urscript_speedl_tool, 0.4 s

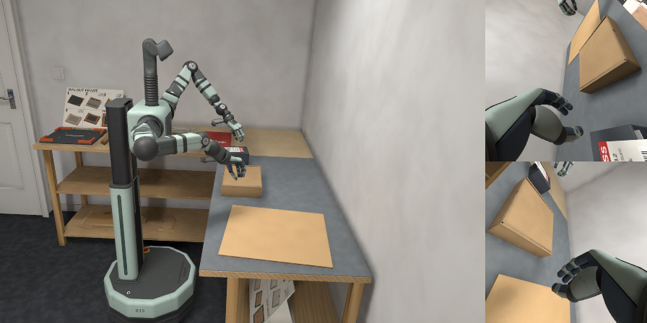R 12 663 1439, 34 94 -5, 60 -17 78, 11, tips 13 26 105, 18 49 106, 3 49 105, -11 49 102. L 12 665 1957, 35 94 3, -58 19 79, 32, tips 13 -17 105, 20 -61 106, 5 -62 105, -9 -34 56. Base. Camera 831, 2 38 92, 100 -5 0

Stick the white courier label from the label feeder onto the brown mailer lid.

speedl(in_tool([-0.004, -0.003, 0.002, 0.00, 0.00, 0.00]), a=5) # right
rq_move(255) # right
set_thumb([0.000, 0.014, 0.000]) # right
set_index([0.000, -0.012, 0.000]) # right
set_middle([0.000, -0.011, 0.000]) # right
set_ring([0.000, -0.011, 0.000]) # right
speedl(in_tool([-0.003, 0.003, 0.001, 0.00, 0.00, -0.02]), a=5) # left
rq_move(155) # left
set_thumb([0.000, 0.000, 0.000]) # left
set_index([0.000, 0.000, 0.000]) # left
set_middle([0.000, 0.000, 0.000]) # left
set_ring([0.000, 0.000, 0.000]) # left
set_base([0.000, 0.000, 0.000])
